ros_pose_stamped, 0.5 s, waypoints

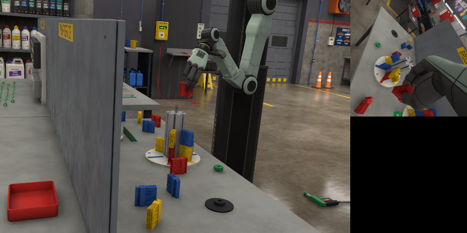R 326 -357 277, -8 -34 -94, 97 -23 0, 14, tips 20 40 148, 31 73 150, 9 72 150, -13 51 68. Base. Camera 1944 -576 510, -97 10 -23, 8 99 7
pose: {position: {x: 0.3263, y: -0.3566, z: 0.2770}, orientation: {x: 0.770, y: 0.612, z: -0.139, w: 0.113}}
gripper: {position: 0.0136}
thumb: {thumb_x: 0.0197, thumb_y: 0.0400, thumb_z: 0.1481}
index: {index_x: 0.0310, index_y: 0.0731, index_z: 0.1495}
middle: {middle_x: 0.0086, middle_y: 0.0724, middle_z: 0.1495}
ring: {ring_x: -0.0135, ring_y: 0.0509, ring_z: 0.0679}
base: {forward: 0.0000, left: 0.0000, turn_left: 0.000}

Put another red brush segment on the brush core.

pose: {position: {x: 0.4710, y: -0.3594, z: 0.3021}, orientation: {x: 0.627, y: 0.759, z: -0.105, w: 0.139}}
gripper: {position: 0.0000}
thumb: {thumb_x: 0.0211, thumb_y: 0.0576, thumb_z: 0.1419}
index: {index_x: 0.0298, index_y: 0.0646, index_z: 0.1469}
middle: {middle_x: 0.0079, middle_y: 0.0629, middle_z: 0.1456}
ring: {ring_x: -0.0134, ring_y: 0.0509, ring_z: 0.0678}
